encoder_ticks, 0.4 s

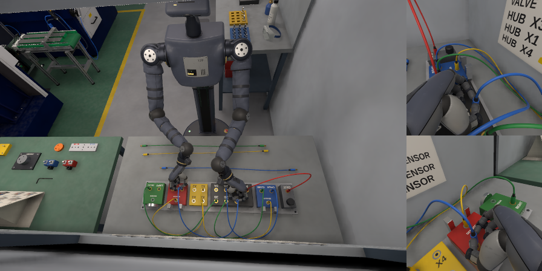R joints 33 8 -46 78 -24 -73 127, 674 -91 76, 64 27 -72, 42 -91 3, 2, tips 18 34 106, 18 58 108, 6 45 62, -10 43 55, -22 42 51. L joints 42 4 -32 59 -27 -78 126, 730 207 85, 62 -4 -79, -10 -99 -3, 2, tips 18 -34 107, 18 -57 109, 6 -44 63, -10 -42 56, -22 -42 51. Torso joints 806. Base. Camera 891 113 1053, -49 -8 -87, -4 100 -8
2419,2138,1523,2933,1773,1213,3496,2,18,34,106,18,58,108,6,45,62,-10,43,55,-22,42,51,2522,2090,1682,2719,1744,1162,3479,2,18,-34,107,18,-57,109,6,-44,63,-10,-42,56,-22,-42,51,806,0,0,2048

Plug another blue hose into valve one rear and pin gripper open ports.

2414,2134,1522,2917,1766,1227,3506,0,19,40,103,19,51,103,6,45,62,-11,42,55,-22,42,51,2522,2086,1680,2697,1740,1179,3491,0,20,-54,94,23,-38,95,6,-44,63,-10,-43,56,-21,-42,51,806,0,0,2048
